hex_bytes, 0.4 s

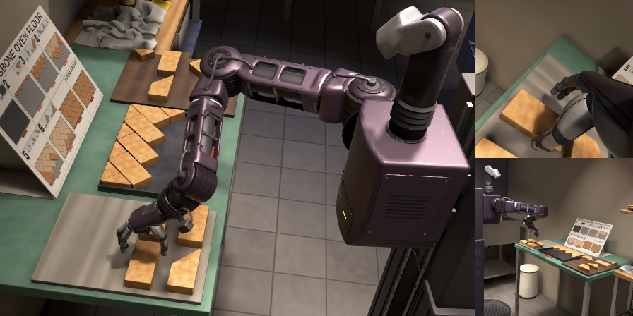R -107 1003 858, 0 99 -10, -100 1 10, 67, tips 13 -1 104, 20 79 106, 5 79 105, -9 34 55, -18 33 50. Base. Camera 1876, 5 65 76, 100 -8 0

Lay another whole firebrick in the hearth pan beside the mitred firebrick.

7CC8189AB7E38018192AF800800800800800800800800800800800800800800800800800800
